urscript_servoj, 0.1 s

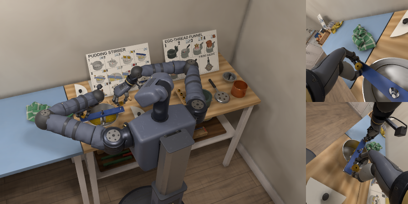R joints 92 30 -93 107 101 -52 -16, 445 29 147, 1 0 -100, 2 100 0, 20, tips 16 30 124, 24 66 125, 6 65 125, -10 43 56, -22 42 51. L joints 101 52 -107 127 62 -102 128, 461 262 123, 0 -1 -100, -58 -81 1, 21, tips 16 -28 124, 24 -64 125, 6 -64 125, -10 -43 56, -22 -42 51. Torso joints 700. Base. Camera -761 517 1520, 60 -35 -72, -45 -89 6
servoj([1.6132, 0.5237, -1.6157, 1.8600, 1.7613, -0.9101, -0.2803]) # right
rq_move(201) # right
set_thumb([0.016, 0.030, 0.124]) # right
set_index([0.024, 0.066, 0.125]) # right
set_middle([0.006, 0.065, 0.125]) # right
set_ring([-0.010, 0.043, 0.056]) # right
set_little([-0.022, 0.042, 0.051]) # right
servoj([1.7686, 0.9096, -1.8730, 2.2217, 1.0774, -1.7849, 2.2342]) # left
rq_move(200) # left
set_thumb([0.016, -0.028, 0.124]) # left
set_index([0.024, -0.064, 0.125]) # left
set_middle([0.006, -0.064, 0.125]) # left
set_ring([-0.010, -0.043, 0.056]) # left
set_little([-0.022, -0.042, 0.051]) # left
set_torso([0.700])
set_base([0.000, 0.000, 0.0000])

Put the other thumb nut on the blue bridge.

servoj([1.5777, 0.5132, -1.6287, 1.8528, 1.7444, -0.8870, -0.3056]) # right
rq_move(240) # right
set_thumb([0.016, 0.039, 0.122]) # right
set_index([0.023, 0.062, 0.124]) # right
set_middle([0.006, 0.060, 0.123]) # right
set_ring([-0.010, 0.044, 0.056]) # right
servoj([1.7589, 0.9072, -1.8788, 2.2210, 1.0668, -1.7794, 2.2410]) # left
rq_move(239) # left
set_thumb([0.017, -0.038, 0.121]) # left
set_index([0.024, -0.060, 0.124]) # left
set_middle([0.006, -0.060, 0.124]) # left
set_ring([-0.010, -0.043, 0.055]) # left
set_torso([0.705])
set_base([0.000, 0.000, 0.0003])
